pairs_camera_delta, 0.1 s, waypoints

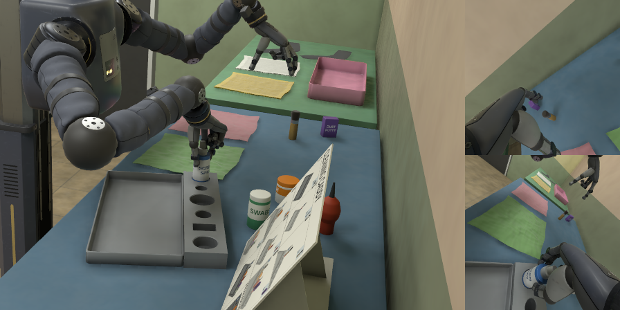R -76 7 1518, -6 92 38, 43 -32 84, 33, tips 14 23 124, 24 71 125, 6 71 125, -10 43 56, -22 42 51. L 117 -253 1838, -9 92 37, -99 -14 9, 96, tips 15 12 123, 23 -106 124, 6 -106 125, -11 -40 76, -21 -39 79. Base. Camera 669, 9 -92 -37

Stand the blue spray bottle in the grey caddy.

R: position x=+0 y=+0 z=+0 grip=-14 thumb thumb_x=+0 thumb_y=+9 thumb_z=-2 index index_x=-1 index_y=-4 index_z=-1 middle middle_x=+0 middle_y=-5 middle_z=-2 ring ring_x=+0 ring_y=-1 ring_z=+0 little little_x=+0 little_y=+0 little_z=+0 | L: position x=+0 y=+0 z=+0 thumb thumb_x=+0 thumb_y=+0 thumb_z=+0 index index_x=-1 index_y=+0 index_z=+0 middle middle_x=+0 middle_y=+0 middle_z=+0 ring ring_x=+1 ring_y=+0 ring_z=-6 little little_x=+0 little_y=+1 little_z=-16 | base forward=-1 left=+0 turn_left=+0.0
